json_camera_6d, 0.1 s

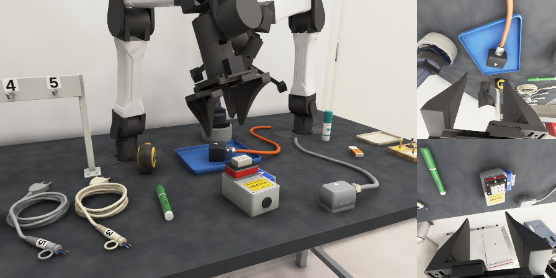R 31 -27 621, 28 95 12, 84 -30 45, 75. L 69 -78 876, -44 83 33, -11 32 -94, 75. Camera 347, -1 -95 -33
{"right": {"position": [0.031, -0.027, 0.621], "rotation": [-0.467, 0.026, 0.884, 0.839, -0.301, 0.453], "gripper": 0.075}, "left": {"position": [0.069, -0.078, 0.876], "rotation": [0.890, 0.454, 0.046, -0.113, 0.317, -0.942], "gripper": 0.075}}

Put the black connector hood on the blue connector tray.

{"right": {"position": [0.031, -0.027, 0.621], "rotation": [-0.467, 0.026, 0.884, 0.839, -0.301, 0.453], "gripper": 0.075}, "left": {"position": [0.070, -0.078, 0.877], "rotation": [0.891, 0.451, 0.046, -0.112, 0.318, -0.941], "gripper": 0.075}}
